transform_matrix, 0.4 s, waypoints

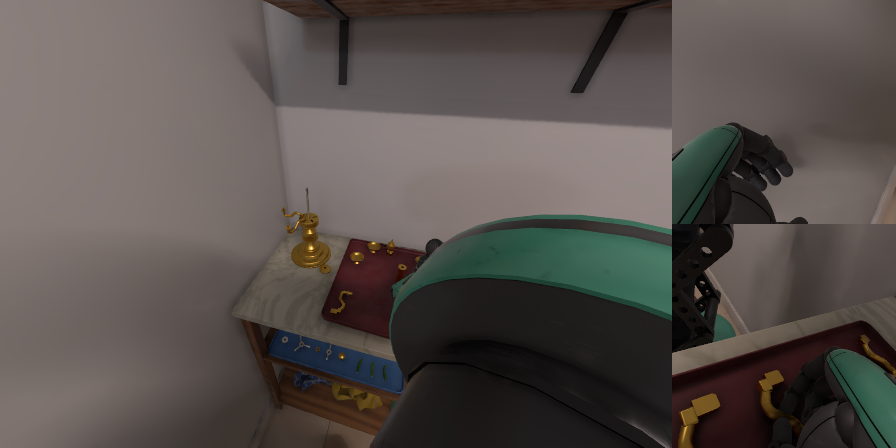R 178 -480 6, -19 9 -98, 43 90 0, 0, tips 18 36 106, 19 54 108, 6 44 65, -10 41 58, -21 40 52. L 268 230 -13, -3 4 -100, -100 5 3, 39, tips 15 -20 124, 21 -74 125, 4 -74 126, -12 -75 122, -28 -76 109. Base. Head -46 34. Camera 71 -64 602, 57 -59 -57, -72 -70 1
right matrix: -0.883 0.430 -0.191 0.178 0.421 0.903 0.087 -0.480 0.210 -0.003 -0.978 0.006; gripper: 0.000; thumb: 0.018 0.036 0.106; index: 0.019 0.054 0.108; middle: 0.006 0.044 0.065; ring: -0.010 0.041 0.058; little: -0.021 0.040 0.052
left matrix: -0.046 -0.998 -0.033 0.268 -0.998 0.045 0.043 0.230 -0.042 0.035 -0.999 -0.013; gripper: 0.039; thumb: 0.015 -0.020 0.124; index: 0.021 -0.074 0.125; middle: 0.004 -0.074 0.126; ring: -0.012 -0.075 0.122; little: -0.028 -0.076 0.109
base: 0.000 0.000 0.000
head: -0.798 0.595

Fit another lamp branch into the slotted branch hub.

right matrix: -0.883 0.429 -0.191 0.179 0.420 0.903 0.087 -0.480 0.210 -0.004 -0.978 0.062; thumb: 0.019 0.041 0.104; index: 0.020 0.049 0.105; middle: 0.006 0.045 0.063; ring: -0.010 0.041 0.057; little: -0.021 0.041 0.052
left matrix: -0.047 -0.998 -0.033 0.268 -0.998 0.045 0.043 0.230 -0.042 0.034 -0.999 -0.013; thumb: 0.015 -0.019 0.124; middle: 0.004 -0.074 0.125; little: -0.027 -0.077 0.109
